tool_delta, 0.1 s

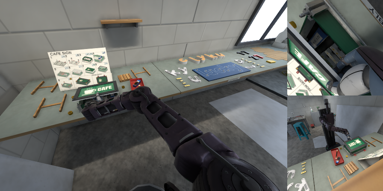R -292 425 485, -35 -24 91, 3 96 27, 7, tips 13 36 103, 17 56 104, 3 56 105, -10 52 101, -23 54 91. Base. Head -28 42. Camera 1350, 0 67 74, 100 0 0

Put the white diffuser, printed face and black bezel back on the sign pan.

R500502499501500500493t501517492i500490497m501490496r500498500l500500500 B500500500
